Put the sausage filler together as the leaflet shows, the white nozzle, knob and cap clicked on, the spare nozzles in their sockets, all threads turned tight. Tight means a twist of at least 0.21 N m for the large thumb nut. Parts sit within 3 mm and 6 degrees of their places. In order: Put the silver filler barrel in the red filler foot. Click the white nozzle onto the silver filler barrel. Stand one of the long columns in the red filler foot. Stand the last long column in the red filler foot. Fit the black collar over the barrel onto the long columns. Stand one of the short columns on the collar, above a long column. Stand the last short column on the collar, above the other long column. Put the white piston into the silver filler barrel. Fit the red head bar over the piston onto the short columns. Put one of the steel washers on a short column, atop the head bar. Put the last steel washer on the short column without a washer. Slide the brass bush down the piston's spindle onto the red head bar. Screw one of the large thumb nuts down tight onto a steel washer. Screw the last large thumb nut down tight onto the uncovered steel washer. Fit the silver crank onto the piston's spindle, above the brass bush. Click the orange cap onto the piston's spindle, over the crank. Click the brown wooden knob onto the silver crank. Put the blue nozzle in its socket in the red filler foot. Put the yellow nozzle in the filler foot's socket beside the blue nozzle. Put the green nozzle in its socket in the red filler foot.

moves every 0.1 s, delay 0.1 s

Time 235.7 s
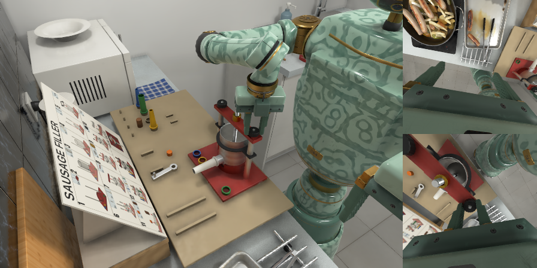C542 R533618379500600500600500499028e505586442 L557584284500600500450500587110e626547288

hold
R500500500500499500510
hold
R500500500500500500500
hold
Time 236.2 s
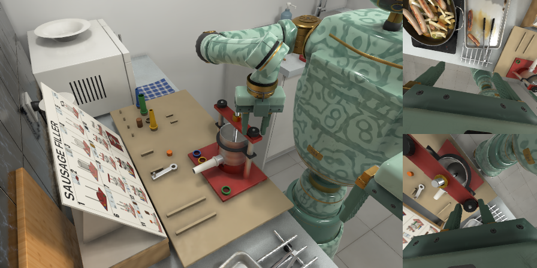C542 R533618379500600500600500500038e505586442 L557584284500600500450500587110e626547288

R501499501500499500500
R501499501500489500500
R501500500500476500500
R500500500500462500500
R500499501500451500500
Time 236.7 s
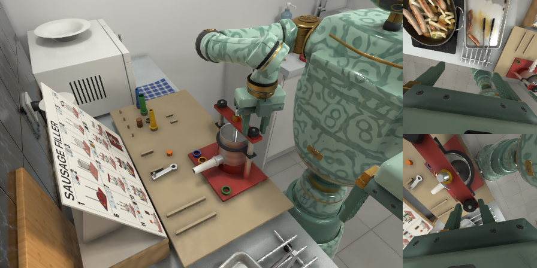C542 R533618378500600500595500532038e505583443 L557584284500600500450500587110e626547288

R501499501500446500500
R501499500500445500500
R500499500500446500500
R500499501500446500500e500490504
R500500501500446500500
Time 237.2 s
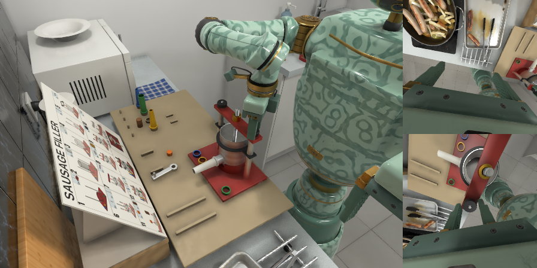C542 R533618379500600500523500597038e505576445 L557584284500600500450500587110e626547288

R501500500500445500500
R501499500500445500500
R501499500500446500500
R500499500500453500500
R500499500499463500462
